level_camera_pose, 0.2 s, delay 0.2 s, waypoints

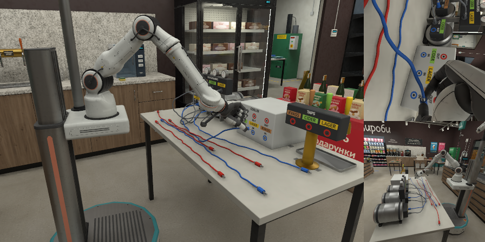R 326 435 1164, 78 62 -12, 14 2 99, 2, tips 24 50 154, 26 82 157, 9 64 89, -14 61 79, -31 60 72. Base. Camera 1362, 0 32 95, 100 1 0
R581609541578562488514502599002t500500500i500500500m500500500r500500500l500500500 B500500500

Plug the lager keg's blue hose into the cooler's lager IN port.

R581609556577562514482501598000t504529483i506473482m500499501r499500500l501500500
